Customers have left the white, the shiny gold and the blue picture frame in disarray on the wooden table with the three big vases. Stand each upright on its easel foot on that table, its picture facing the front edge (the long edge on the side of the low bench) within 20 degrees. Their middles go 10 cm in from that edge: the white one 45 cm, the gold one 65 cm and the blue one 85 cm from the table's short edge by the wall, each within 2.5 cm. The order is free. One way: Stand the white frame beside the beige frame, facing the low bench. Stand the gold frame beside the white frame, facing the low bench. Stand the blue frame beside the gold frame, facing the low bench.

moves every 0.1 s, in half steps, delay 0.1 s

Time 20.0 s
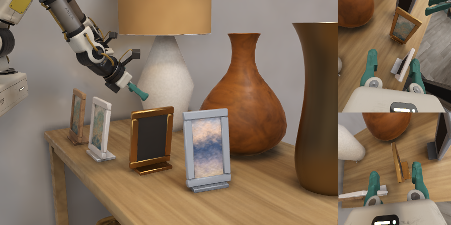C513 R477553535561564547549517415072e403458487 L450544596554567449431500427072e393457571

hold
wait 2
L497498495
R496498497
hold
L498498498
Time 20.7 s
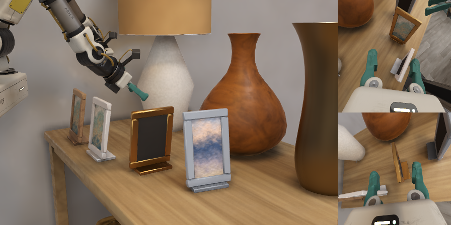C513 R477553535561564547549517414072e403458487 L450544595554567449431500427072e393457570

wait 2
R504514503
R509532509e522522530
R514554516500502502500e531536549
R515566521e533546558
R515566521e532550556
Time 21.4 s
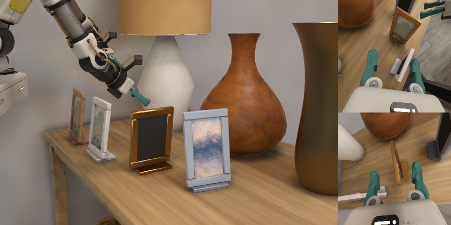C513 R479561538560564547549517414072e409465494 L450544595554567449431500427072e393457570

R512556516e525546545
R508538511e517534531
R505524507e511524522
R502512502
hold
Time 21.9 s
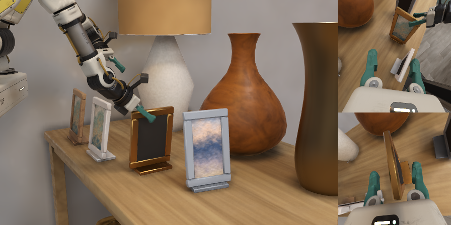C513 R482573541560565547548517414072e413472502 L450544595554567449431500427072e393457570

hold
R498498498500500500460
R498498498500500500460
R498498498500500500460
R498498500500500500460
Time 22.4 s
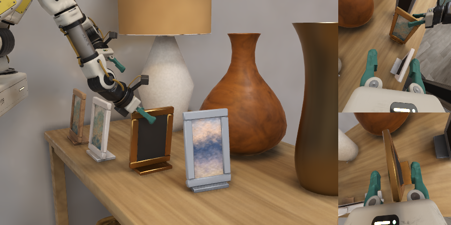C513 R482573541561565547548517414046e413473502 L450544595554567449431500427072e393457570

R498498500500500498460
R498498498500500498468
hold
hold
R498496498
R498482498
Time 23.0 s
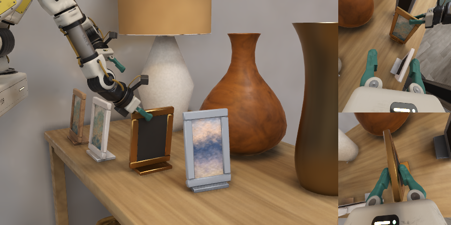C513 R482573542561564547548517414016e413473502 L450544595554567449431500427072e393457570

R498466498
R498458500502500500500
R496460499
R498472498
R498486498
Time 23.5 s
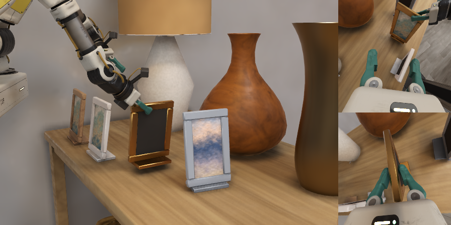C513 R482566542560565546548517414016e409467499 L450544595554567449431500427072e393457570

hold
hold
hold
R491494494502494498500
R482492489502486498500
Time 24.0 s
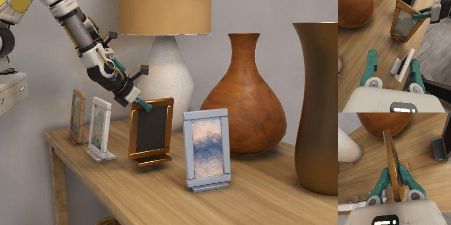C513 R482566542560565547548517414016e409467499 L450544595554567449431500427072e393457570

R477492482500478498500
R473492481500470498500
R473494481500464500500
R477492482502460500500
R480494483502458498500
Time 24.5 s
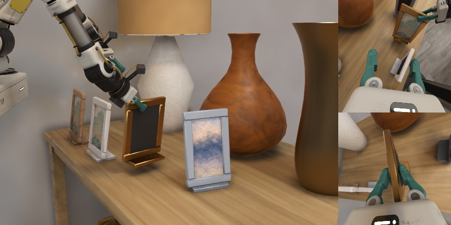C513 R476565538547565560567517428016e412466488 L450544595554567449431500427072e393457570

R482494485502458498500
R484496487500458498500
R483498489500458498500
R487498490500458498500
R487496492502458498500
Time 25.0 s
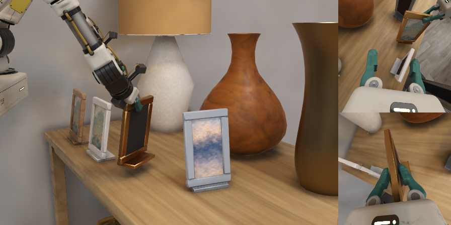C513 R472564535523564573589517457016e415468484 L450544595554567449431500427072e393457570

R489498492502458498500
R489498494502458498500
R489500494500458498500
R488500496500460498500
R490498496502460498500
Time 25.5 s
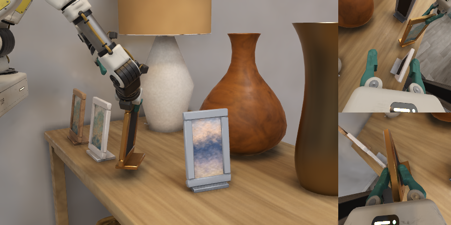C513 R470564534495564577598517493016e420474485 L450544595554567449431500427072e393457570

R490498496502458500500
R490500498502458500500
R492500499502460498500
R492502499502460498500
R490504498502462498500
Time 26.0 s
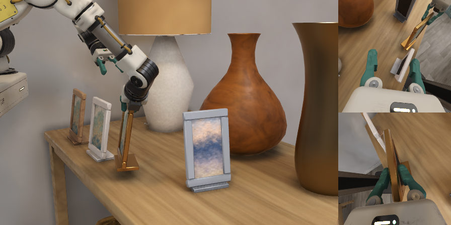C513 R468565533467563570594517528016e425483487 L450544595554567449431500427072e393457570

R490510500502468500500
R492518501502474500500
R494526499500484500500
R496530499500492500500
R496526499
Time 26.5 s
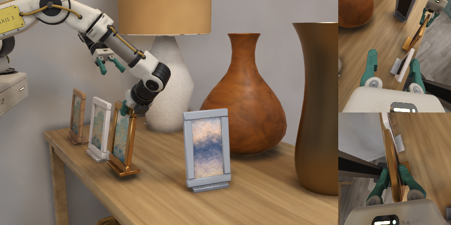C513 R467570534452564561585517549016e428492490 L450544595554567449431500427072e393457570

R496518499502498500540
R498508498500500500540
R498504498500500500540
R500502498500500500540
R498498498500500500530
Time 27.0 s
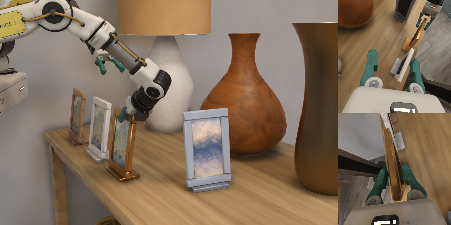C513 R466574534451563560585517551054e429494490 L450544595554567449431500427072e393457570

hold
hold
hold
hold
hold
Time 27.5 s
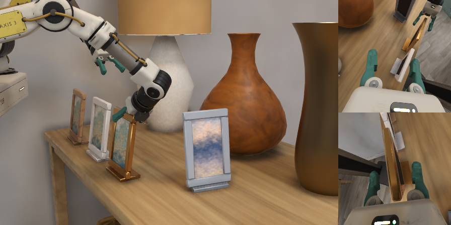C513 R466574534451563560585517550072e429494490 L450544595554567449431500427072e393457570

R503482494 L512498488500496500500
R510464489 L528498476498490500500
R517440482 L545496461498484500500
R522426475500504498500 L558496451496480499500
R518426464500512498500 L573494439496476497500
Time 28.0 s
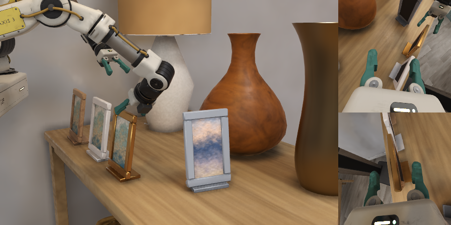C513 R470563531452564561585517549072e427489488 L458544589558566453438498421072e392457567

R509434455501520496500 L580494430496472497500
R498450447501528496500 L583494422496468497500e503504456
R489462442499532494500 L582496420494468497500
R486470437499538494500 L580498418494466497500
R486474435499538492500 L576498419496466497500
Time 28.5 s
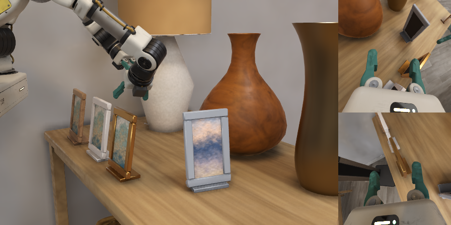C513 R470551518472566570596513527072e419472481 L479544570570563466461495408072e393458557

R486478433499540492500 L574498415496466497500
R484480433499540492500 L573500412494464497500
R484482433499540494500 L569502410494462497500
R484482433499540494500 L565502407494462497500
R486484433499540494500 L561502406494462497500
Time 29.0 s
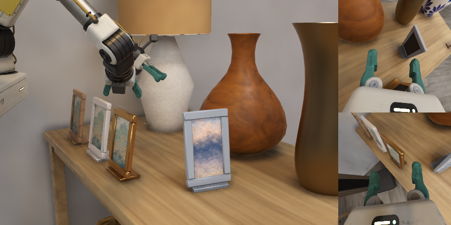C513 R467547501502567574599506491072e407460474 L498545548578561486490491401072e397464545

R486488435497538491500 L556504406494462497500
R487490443497534493500 L550506403494462497500
R487490451499530494500 L544506400492462497500
R492494464499522496500 L535506410494466497500
R494496475498516498500 L526506423494470497500
